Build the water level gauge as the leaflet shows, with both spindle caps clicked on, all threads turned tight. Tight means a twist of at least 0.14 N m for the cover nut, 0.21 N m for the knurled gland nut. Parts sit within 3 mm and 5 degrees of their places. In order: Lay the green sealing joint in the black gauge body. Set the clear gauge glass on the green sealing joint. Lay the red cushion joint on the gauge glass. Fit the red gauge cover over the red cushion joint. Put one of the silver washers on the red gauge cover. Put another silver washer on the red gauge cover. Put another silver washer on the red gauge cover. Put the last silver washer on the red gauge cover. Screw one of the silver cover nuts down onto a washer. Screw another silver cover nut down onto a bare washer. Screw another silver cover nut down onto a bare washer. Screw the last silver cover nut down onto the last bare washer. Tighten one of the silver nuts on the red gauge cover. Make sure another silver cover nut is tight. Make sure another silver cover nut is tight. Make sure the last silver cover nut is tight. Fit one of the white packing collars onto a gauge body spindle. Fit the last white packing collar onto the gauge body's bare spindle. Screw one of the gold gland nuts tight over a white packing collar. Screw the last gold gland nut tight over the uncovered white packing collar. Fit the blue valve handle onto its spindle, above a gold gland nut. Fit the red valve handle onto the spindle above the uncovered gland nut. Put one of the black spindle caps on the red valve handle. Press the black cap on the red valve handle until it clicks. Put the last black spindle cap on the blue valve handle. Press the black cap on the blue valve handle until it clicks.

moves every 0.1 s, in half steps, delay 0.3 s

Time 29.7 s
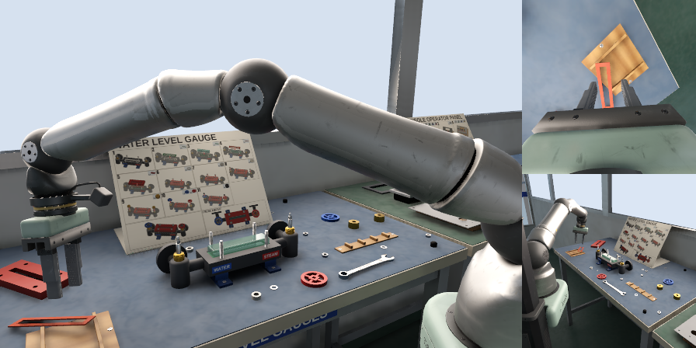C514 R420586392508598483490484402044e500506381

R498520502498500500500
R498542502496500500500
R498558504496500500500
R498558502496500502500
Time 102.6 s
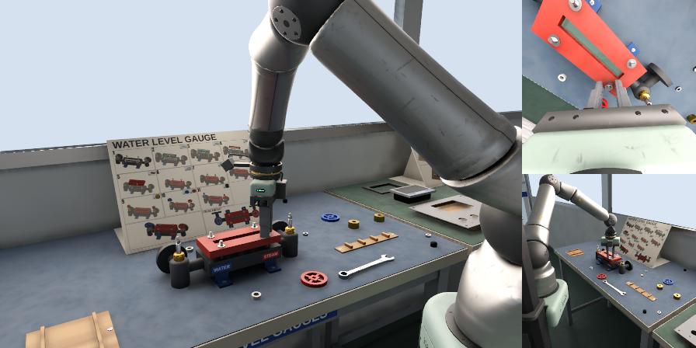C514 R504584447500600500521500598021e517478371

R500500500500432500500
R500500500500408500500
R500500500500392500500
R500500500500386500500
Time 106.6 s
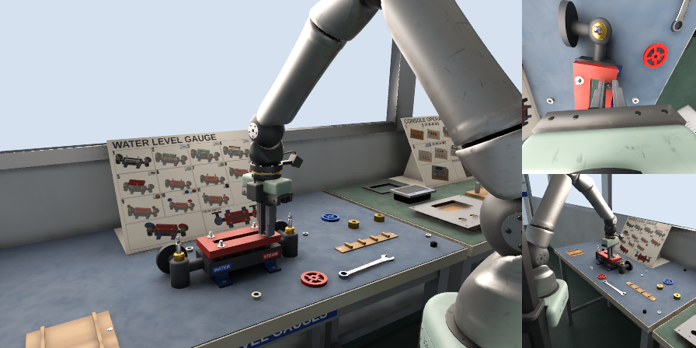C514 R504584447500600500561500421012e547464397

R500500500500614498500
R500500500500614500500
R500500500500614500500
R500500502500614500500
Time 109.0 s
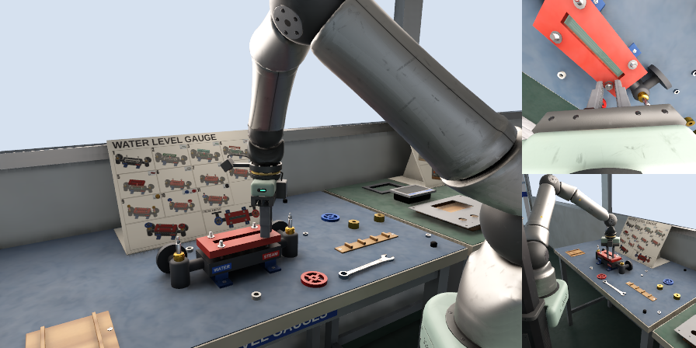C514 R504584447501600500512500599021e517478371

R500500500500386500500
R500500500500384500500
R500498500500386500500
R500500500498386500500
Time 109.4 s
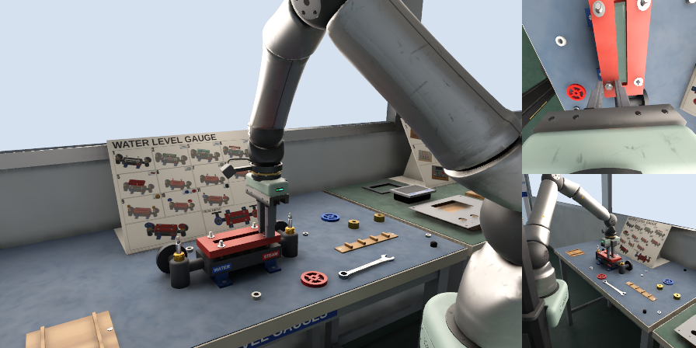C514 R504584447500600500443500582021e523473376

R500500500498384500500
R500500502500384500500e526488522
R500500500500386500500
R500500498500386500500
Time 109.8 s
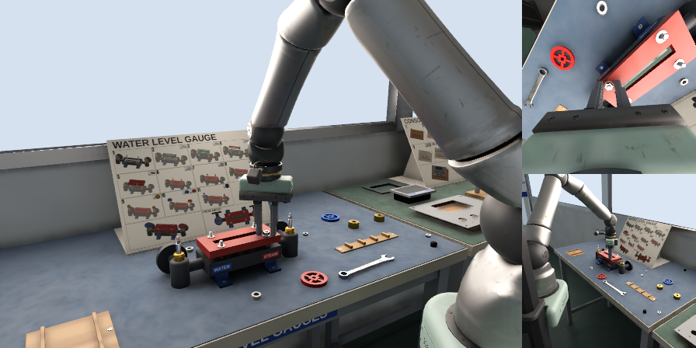C514 R504584447500600500400500508021e531468382

R500498500500386500500
R500500500498386500500
R500500500498384500500
R500500500500384500500
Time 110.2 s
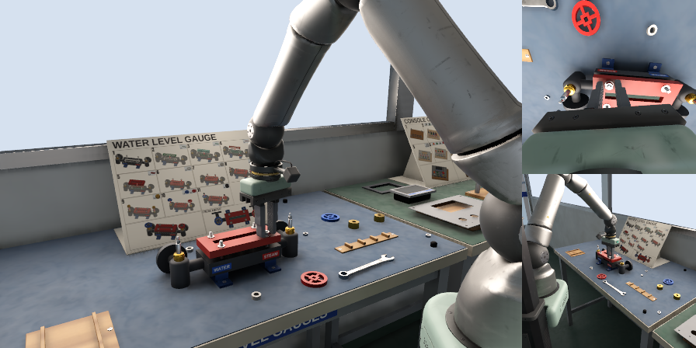C514 R504584447500600500431500428021e537466388

R500500500500386500500
R500500500500386500500
R500500500500386502500
R500500500500384500500
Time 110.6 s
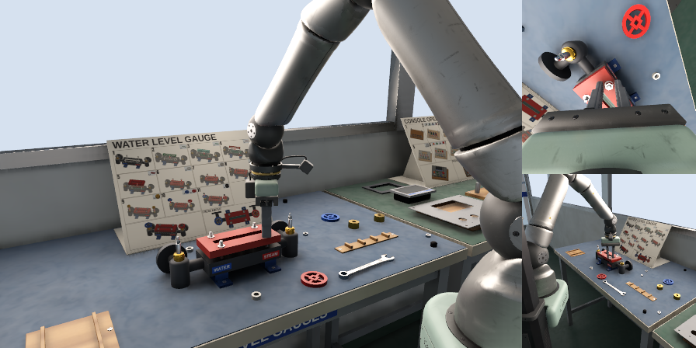C514 R504584447500600500512500401021e543464393

R500500500500384500500
R500500500498388500500e518500518
R502500500500398500500
R500500500500412500500
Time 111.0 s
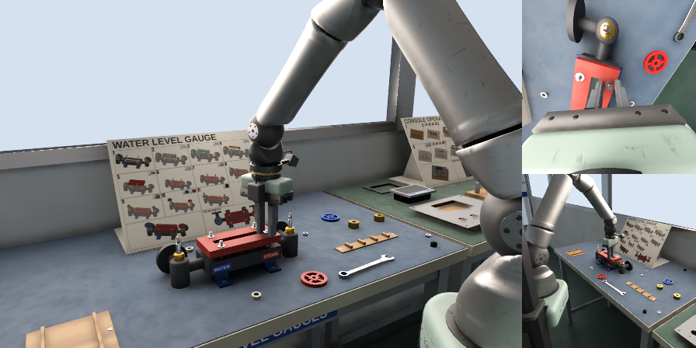C514 R504584447500600500585500447021e548464398

R500500500500432500500
R500500500500450500479
R500500500500472500500
hold
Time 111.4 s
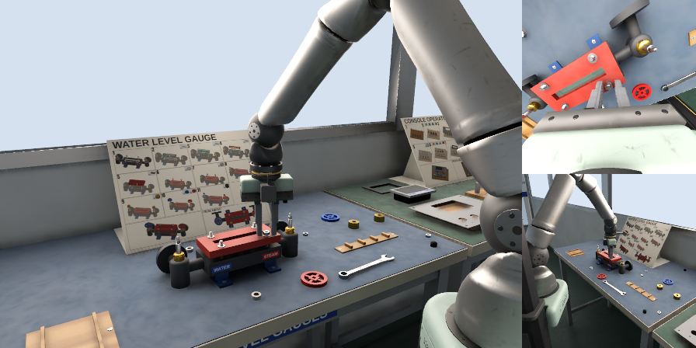C514 R504584447500600500599500517021e552464402

R500500500
hold
hold
R500500500500534500500
R500500500500572500500
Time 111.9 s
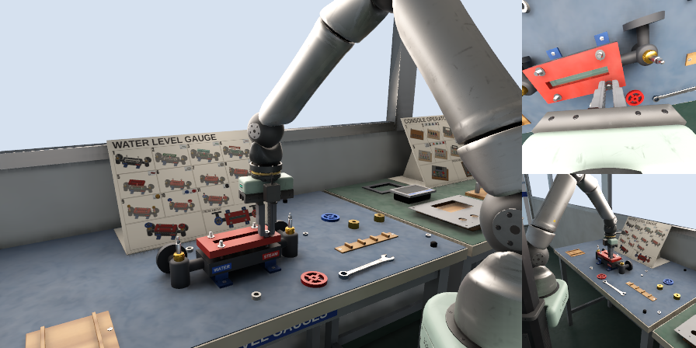C514 R504584447500600500594500534012e554464403

R500500500500594500500
R500500500500608500500
R500500500500614500500
R500500500500614500500
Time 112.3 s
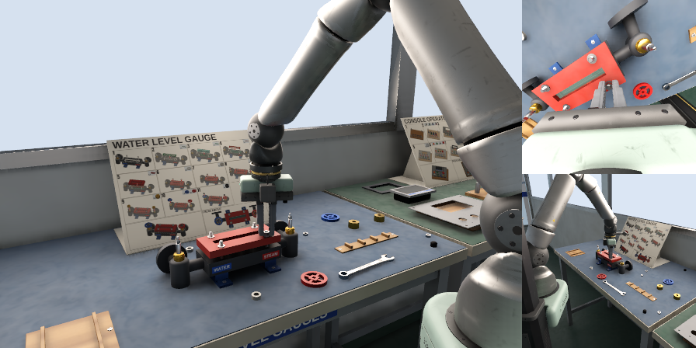C514 R504584447500600500600500498012e552464402

R500500500500614500500
R500500500500616500500
R500500500500616500500
R500500500500614498500
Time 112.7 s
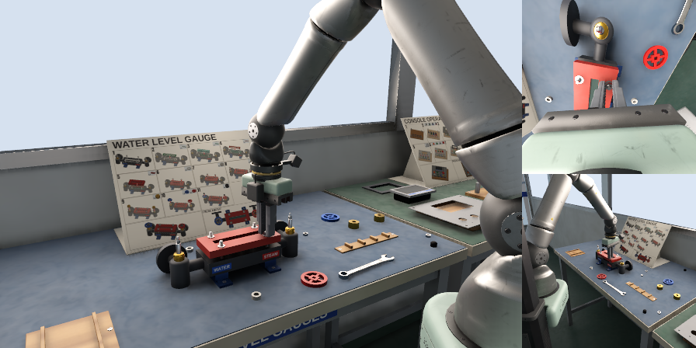C514 R504584447500600500564500423012e548464398

R500500500500614498500e467506473
R498500500500614500500
R500500502502614500500
R500500502502614500500
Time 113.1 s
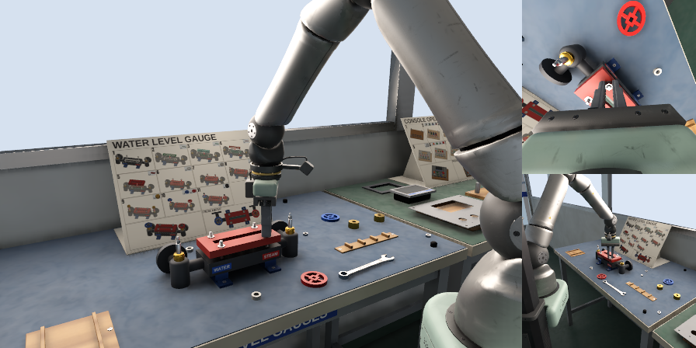C514 R504584447500600500480500402012e543464393

R500500502500614500500
R500500502500616500500
R500500502500616500500
R500500502500614498500
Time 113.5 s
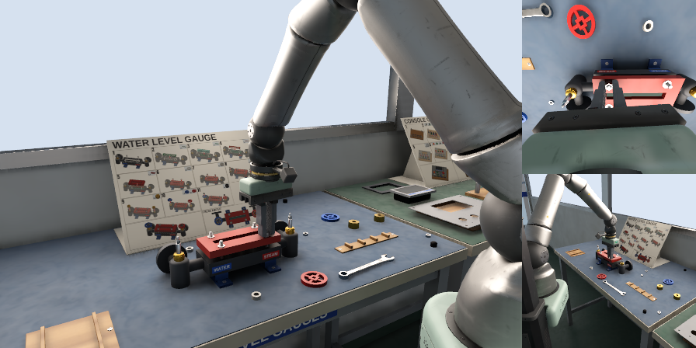C514 R504584447500600500412500453012e536466387

R500500502502614498500e463520469
R500500502502614500500
R500500502502616500500
R500498502500614500500
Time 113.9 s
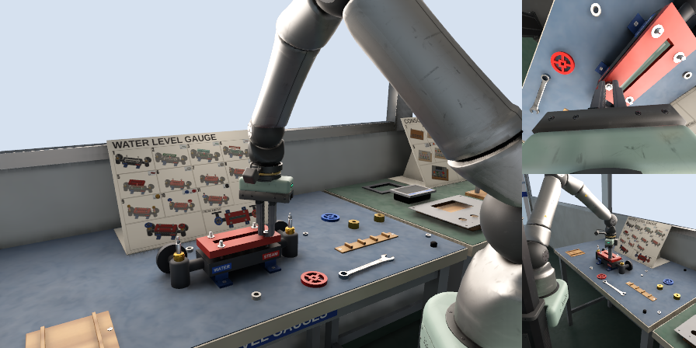C514 R504584447500600499408500538012e530469382

R500498502500602500500
R500498502502588498500e470526475
R500498502502568498500
R500498502500550500510
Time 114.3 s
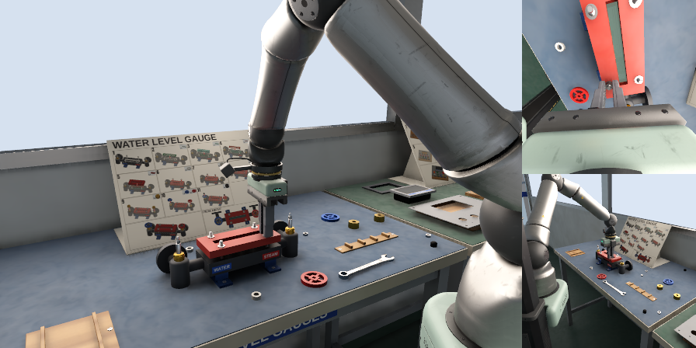C514 R504584447500600499470500595012e522473376

R500498502500528500509
hold
R502502498
R502502498500494500500
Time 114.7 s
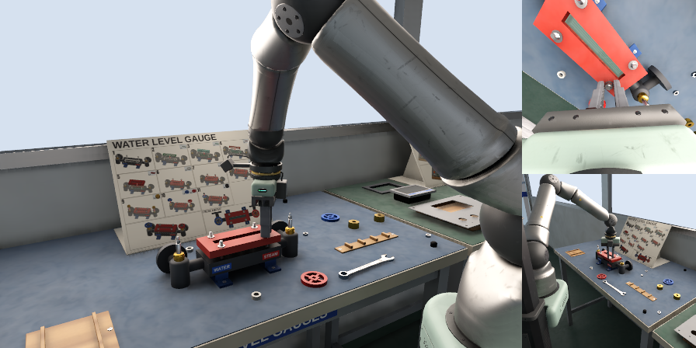C514 R504584448500600500517500599021e517478372

R500500500500464500500
R500500500500432500500
R500500500500408500500
R500500500500392500500
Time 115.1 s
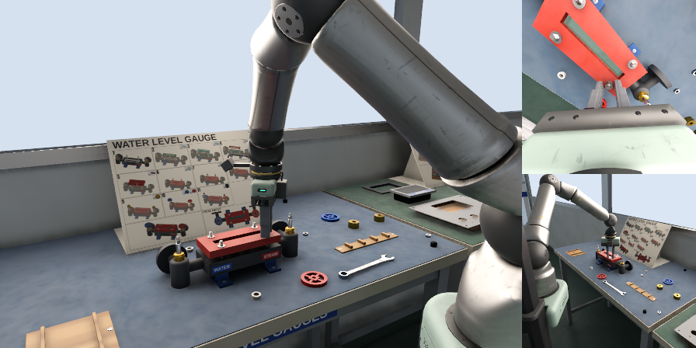C514 R504584447500600500513500599021e517478372

R500500500500386500500e530478525
R500500500498384500500
R500500500498384500500
R502500500500386500500
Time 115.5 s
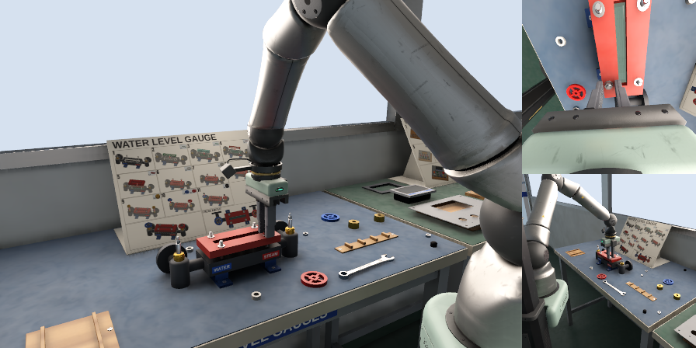C514 R504584447500600500443500582021e523473376

R500500500500386500500
R500500500500386500500
R500500500500386500500
R500498498498386500500
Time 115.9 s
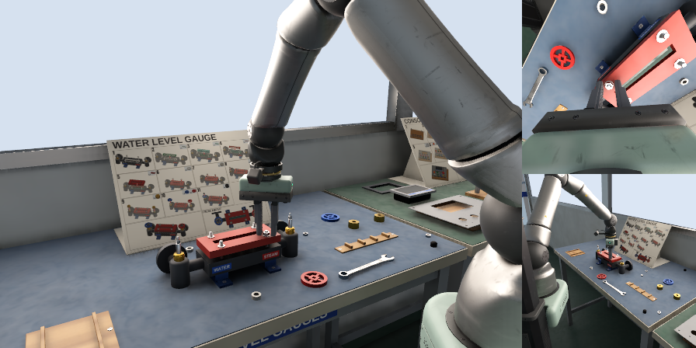C514 R504584447501600500400501508021e530468382

R500500500498386500500
R500500502500384500500e522494520
R500500500500384500500
R500500498500386500500
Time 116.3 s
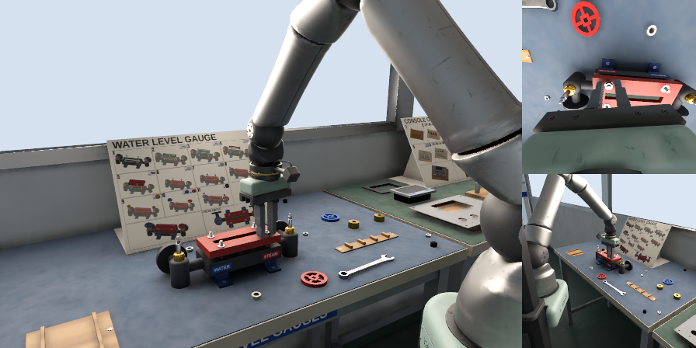C514 R504584447500600500431500428021e537466388

R500500500500386500500
R500500500498386500500
R500500500498384500500
R500500502500384502500
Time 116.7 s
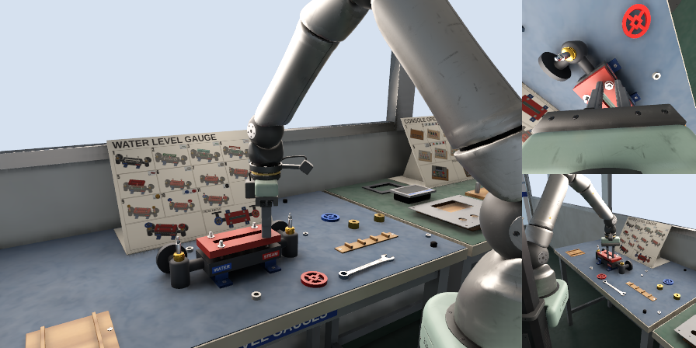C514 R504584447500600500512500401021e543464393

R500500500500386502500
R500500500500388500500
R500500500500398500500
R500500500500410500500
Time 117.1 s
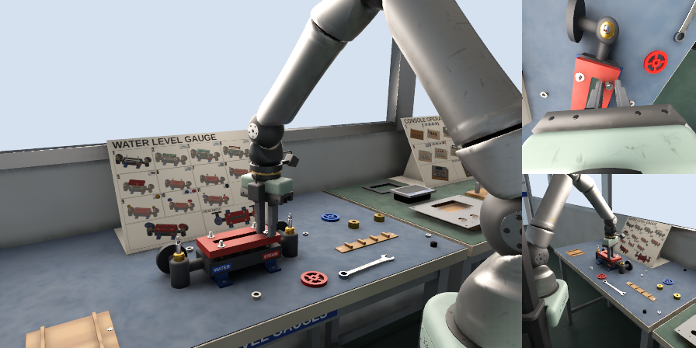C514 R504584447500600500585500447021e548464398

R500500500500430500500
R500500500500452500479
R500500500500474500500
hold
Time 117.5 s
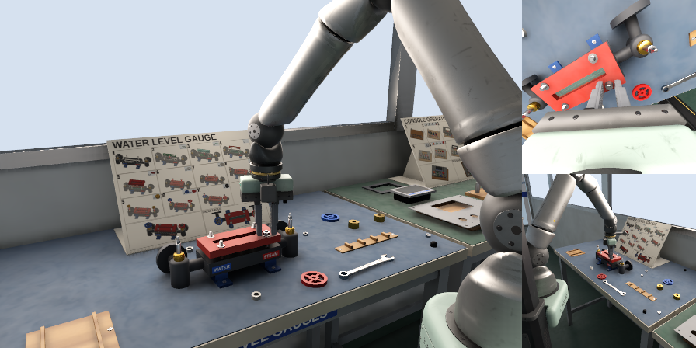C514 R504584447500600500598500518021e553464403

hold
hold
hold
R500500500500534500500e489498487
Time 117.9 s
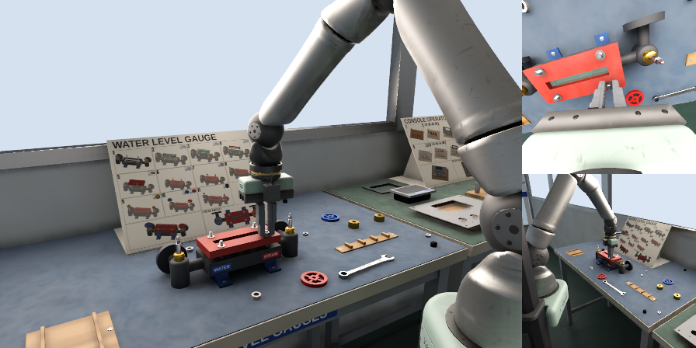C514 R504584447500600500594500534012e554464404

R500500500500570500500
R500500500500592500500
R500500500500606500500
R500500500500612500500
R500500500500614500500
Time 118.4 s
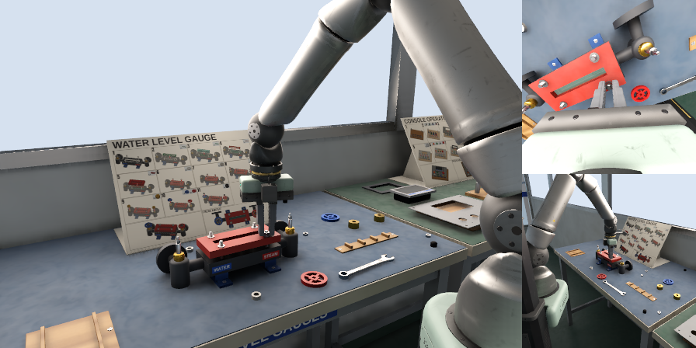C514 R504584447500600500600500508012e552464402

R500500500500614500500
R498500500500614500500
R498500500500614498500
R498500500500614498500
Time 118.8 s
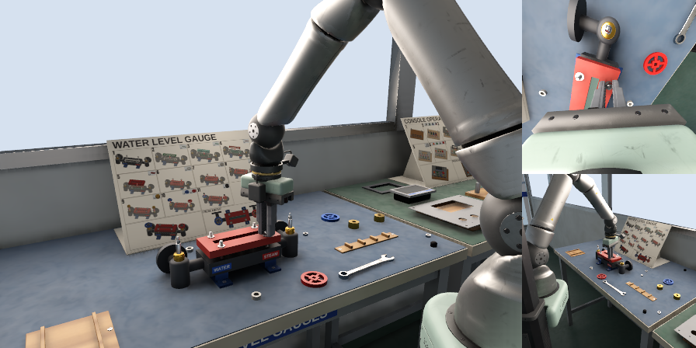C514 R504584447500600500573500431012e548464398

R498500500502614500500
R498500500502610500500e471506472
R498500502500600500500
R498498502500588500500
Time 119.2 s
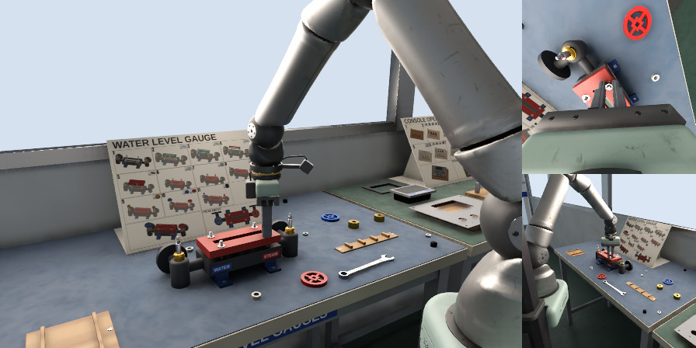C514 R504584447501600499493499400012e542465393

R498498502502568500500
R498498502502550500500
R498498502502528500500
hold
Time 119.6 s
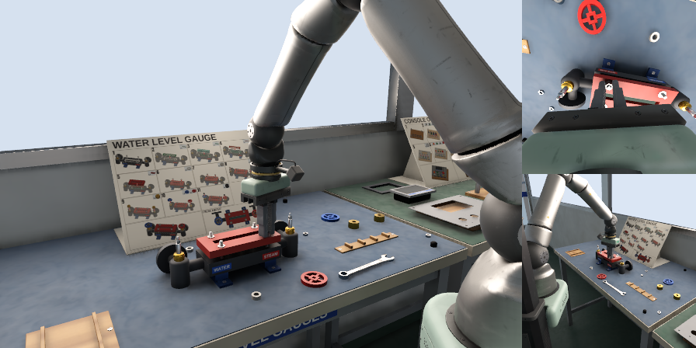C514 R504584447500600499426500433012e537466388

hold
R498498502500498500510
R498498502500498500509
hold
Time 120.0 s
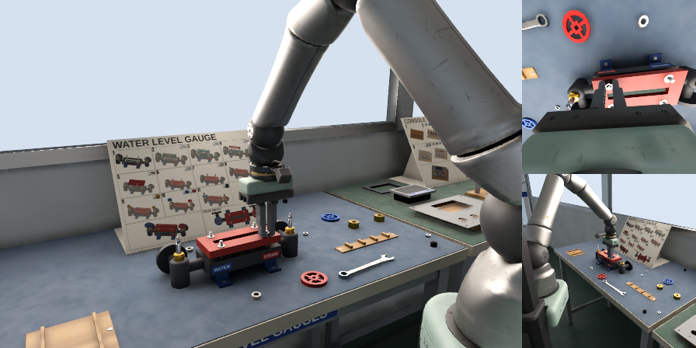C514 R504584447500600500412500453012e535466386

hold
R502502500
hold
hold
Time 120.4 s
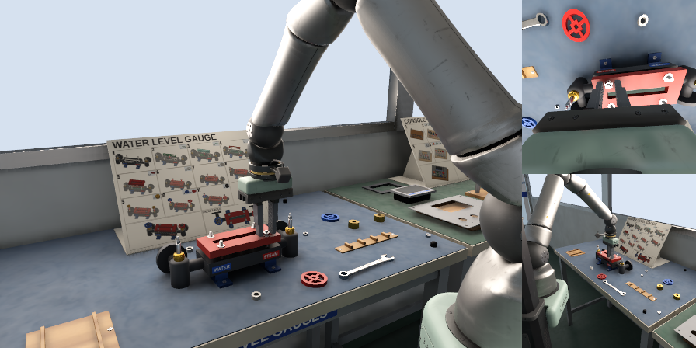C514 R504584447500600500412500453021e535466386

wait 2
Re513494511
Re524492520
Re524492520
hold
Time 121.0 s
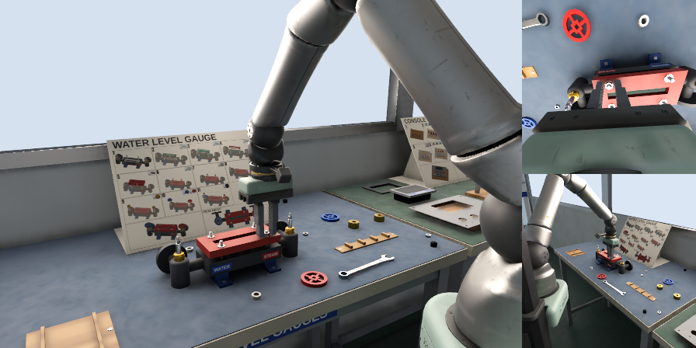C514 R504584447501600500412500452021e535466387

hold
R500496500
R503478506
R509460515
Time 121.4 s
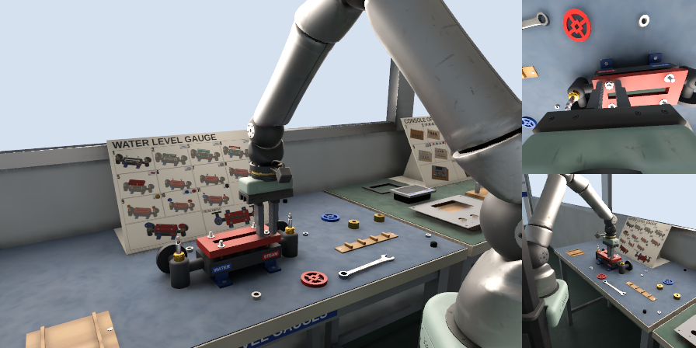C514 R504584447500600500412500452021e539465390

R526452542500496500500
R543456570500494500503
R554470589500494500500
R561484599500494500500
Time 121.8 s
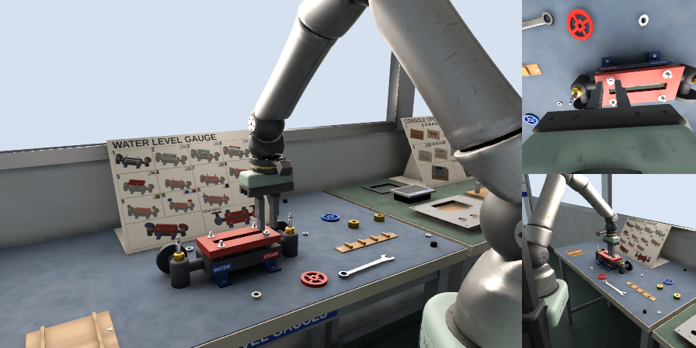C514 R505580449500600500412500452021e541464389

R563496603500494500500
R563506601500494500504
R559524595500494500500
R552544584
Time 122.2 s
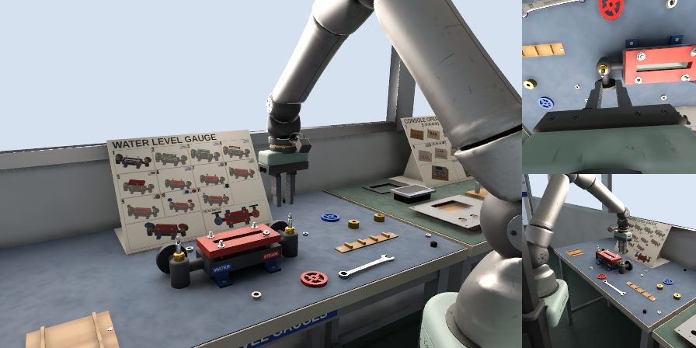C514 R516572467500600500414500448024e546465397

R533564557502496500500
R517572529
R507560511
R502542502
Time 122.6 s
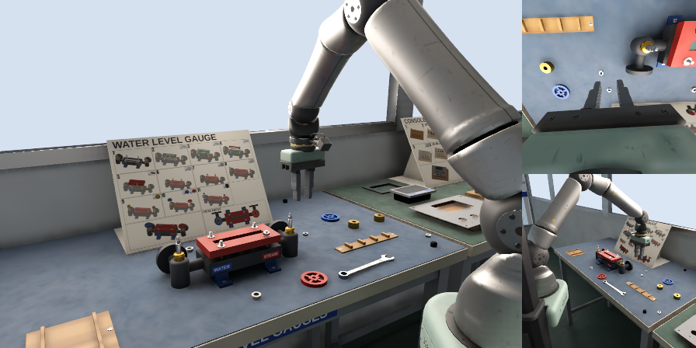C514 R530578488500600499416500445028e547473413

R500522498
hold
hold
hold
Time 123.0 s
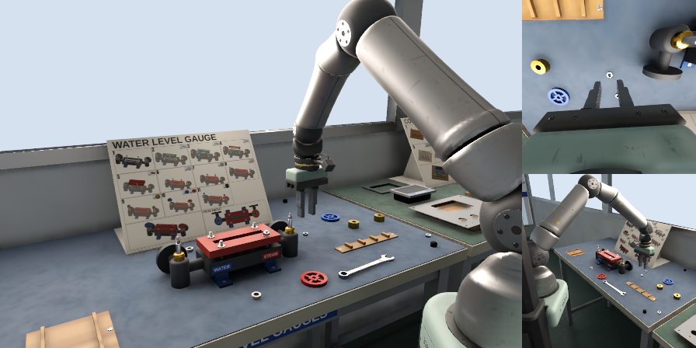C514 R532591492501600500417500444028e546480420

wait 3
R500514502500482500500
R498530502500464502500
R498544502500460502500
R500548500500462500500
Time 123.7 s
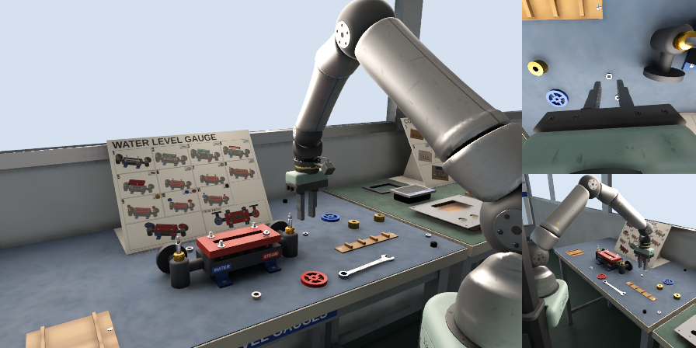C514 R532591492501600500417500444028e546480420

R500540500500476500500
R500528500
R500514500
R500504500500500500472
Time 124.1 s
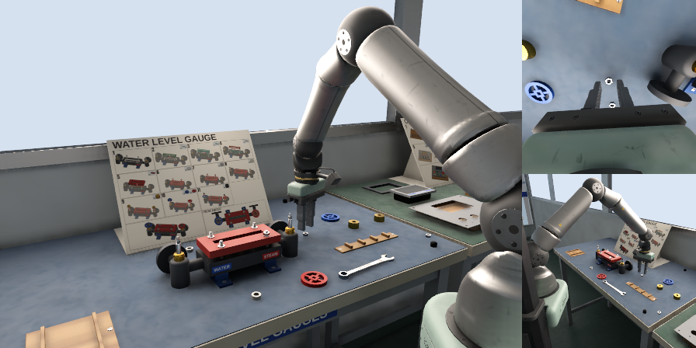C514 R532600492500600500436500423028e547484424

hold
hold
hold
hold
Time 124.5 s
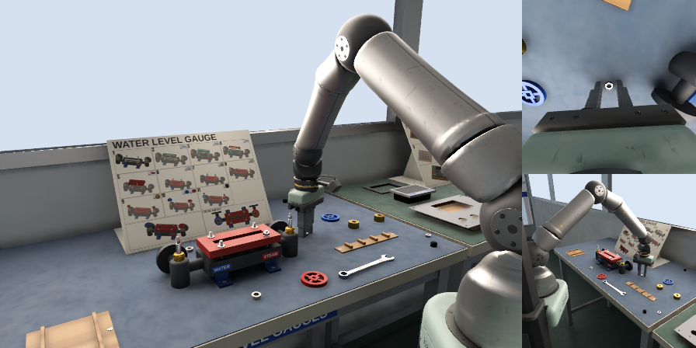C514 R532604492500600500439500421012e547485426

hold
R500478500
R498454498
R491432493500496500500
R480420484500488498500
R459420466500474500500
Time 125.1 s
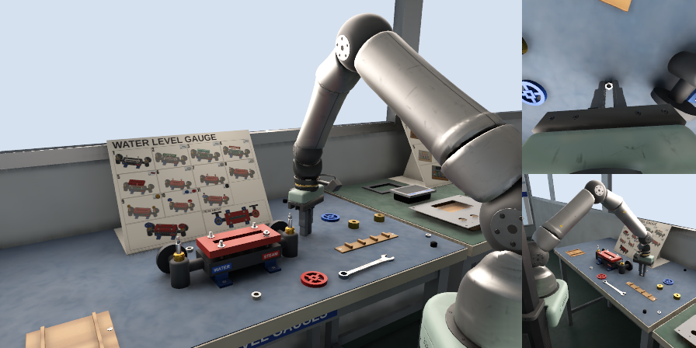C514 R532602493500600500439500421012e548484425

R437432449500462500500
R422454439500454500500
R413472431498450500500
R411482428498448498500
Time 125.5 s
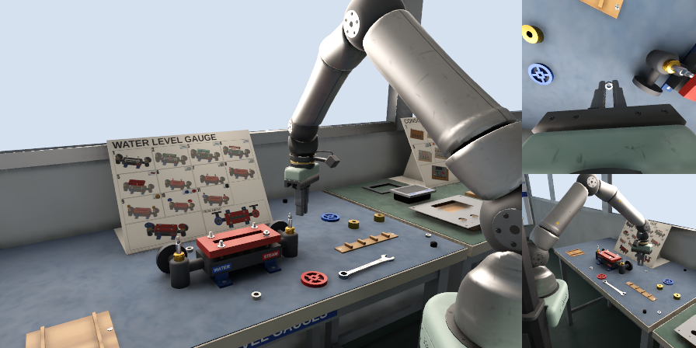C514 R527586488500600500448500415012e549475417

R409486428500446500500
R409488428500446500500
R411488430500448500500
R411488428500448500500
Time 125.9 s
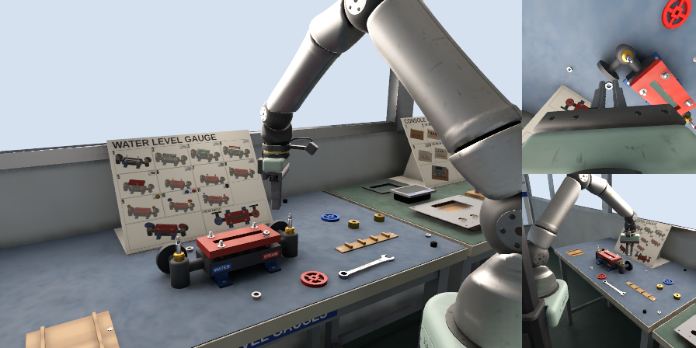C514 R508578474500600500483500401012e546470408

R413492430500448502500
R422498439498454502500
R437504449498464500500
R459512468500476500500
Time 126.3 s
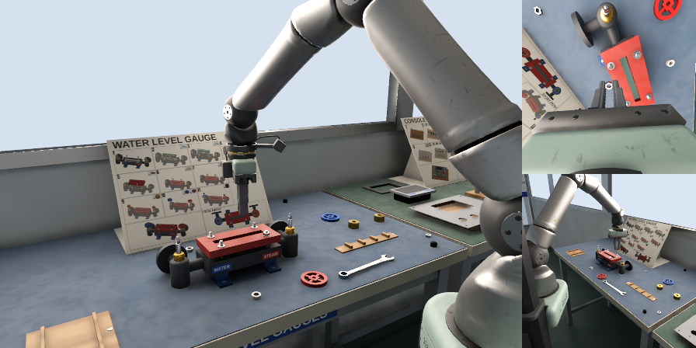C514 R488575458501600500524500403012e541469402

R478520482500488500500
R491514495500496500500
R498504500
hold
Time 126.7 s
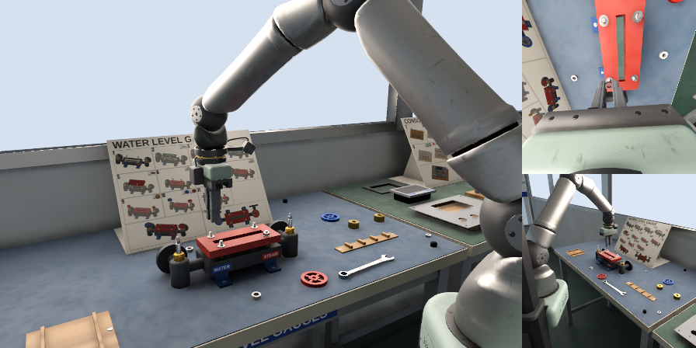C514 R474576446500600500550500414012e536471400

hold
hold
hold
hold
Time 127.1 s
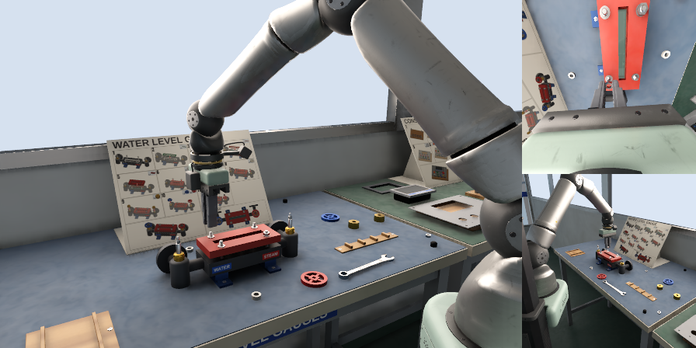C514 R473578446500600500552500415012e535472400

R500510500
R500518500
R500520500
R500516500
hold
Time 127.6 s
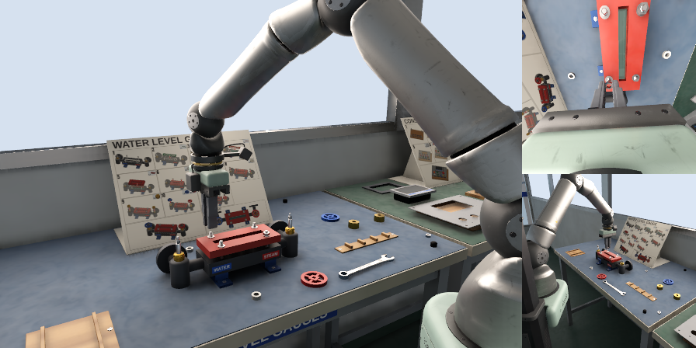C514 R473579446500600500552500415012e535472400

R500504502
R500502500
hold
R500500498
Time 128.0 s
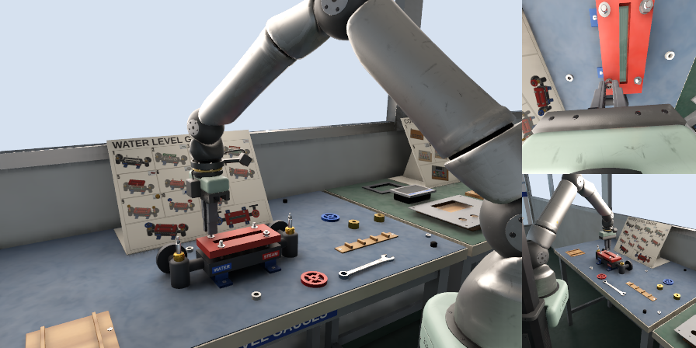C514 R473582446500600500552500415012e534474401

R502500498
R502502500
R500502502
hold
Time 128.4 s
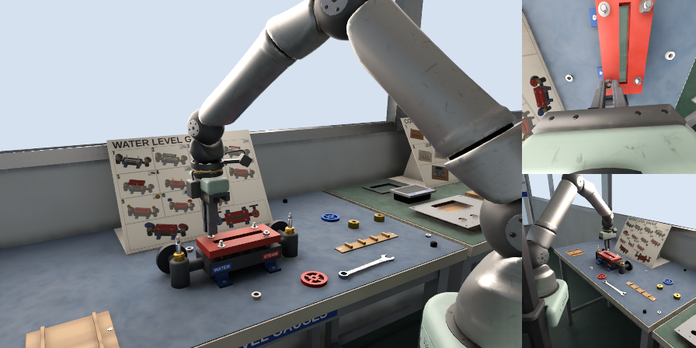C514 R473582445500600500552500415012e534474401

hold
hold
R500504500
R500506500500504500500
R500504500500532500500
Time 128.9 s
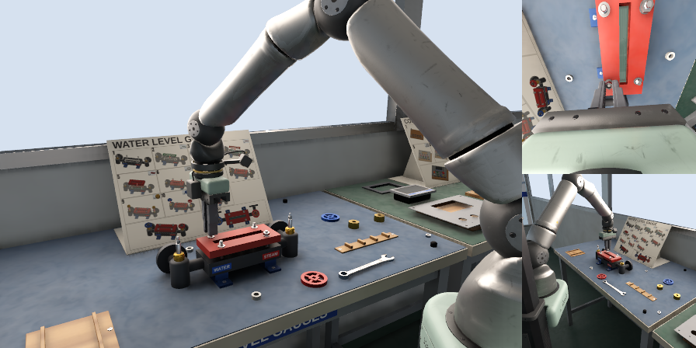C514 R473583446500600500552500415012e534474401

R500502502500566500500
R500502502500590500500
R500502502500606500500
R500502502500612500500
